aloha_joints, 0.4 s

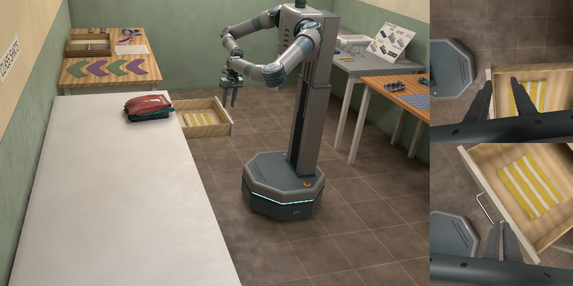R joints 52 47 -92 135 33 -70 43, 428 -121 823, 29 30 -91, 76 -65 2, 8. L joints 69 44 -90 120 68 -80 -6, 501 172 873, 5 -9 -99, 99 13 4, 41. Torso joints 775. Base. Camera 1102 2227 1805, -22 -85 -49, -97 23 4
[1.202, 0.770, -1.566, 2.097, 1.182, -1.388, -0.098, 0.32, 0.913, 0.826, -1.607, 2.351, 0.581, -1.218, 0.748, 0.06, 0.775, 0.000, 0.000, 0.000]

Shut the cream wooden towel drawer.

[1.186, 0.863, -1.555, 2.201, 1.176, -1.379, -0.054, 0.37, 0.635, 0.750, -1.606, 2.421, 0.062, -1.375, 1.065, 0.07, 0.775, 0.000, 0.000, 0.000]
